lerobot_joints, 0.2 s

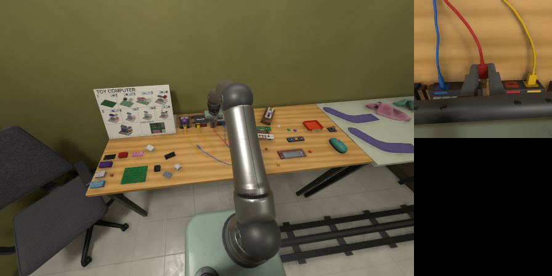R joints -3 52 0 77 0 52 -1, 667 30 61, 0 0 -100, -7 100 0, 14. Torso joints 502. Base. Head -6 50. Camera 9 142 729, 64 -7 -77, -11 -99 0
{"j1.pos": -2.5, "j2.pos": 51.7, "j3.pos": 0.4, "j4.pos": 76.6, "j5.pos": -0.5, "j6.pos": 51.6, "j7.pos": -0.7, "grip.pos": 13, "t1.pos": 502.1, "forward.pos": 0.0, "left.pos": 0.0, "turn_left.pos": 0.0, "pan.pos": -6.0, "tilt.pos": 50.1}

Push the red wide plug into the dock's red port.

{"j1.pos": -6.2, "j2.pos": 53.9, "j3.pos": 0.3, "j4.pos": 73.8, "j5.pos": 0.2, "j6.pos": 52.1, "j7.pos": 4.0, "grip.pos": 0, "t1.pos": 502.1, "forward.pos": 0.0, "left.pos": 0.1, "turn_left.pos": 0.0, "pan.pos": -6.1, "tilt.pos": 50.1}
